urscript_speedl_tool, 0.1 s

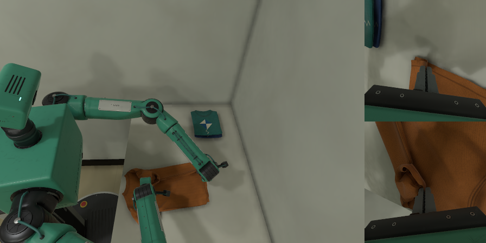R -138 980 461, -9 84 54, 12 55 -83, 2. L 146 986 578, 1 83 56, 12 55 -82, 2. Base. Camera 1018, 3 73 68, 100 -4 0

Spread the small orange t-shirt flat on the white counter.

speedl(in_tool([-0.001, 0.011, 0.000, 0.12, -0.02, 0.00]), a=5) # right
rq_move(254) # right
speedl(in_tool([-0.005, 0.001, 0.006, 0.01, -0.03, 0.03]), a=5) # left
rq_move(255) # left
set_base([0.000, 0.000, 0.00])
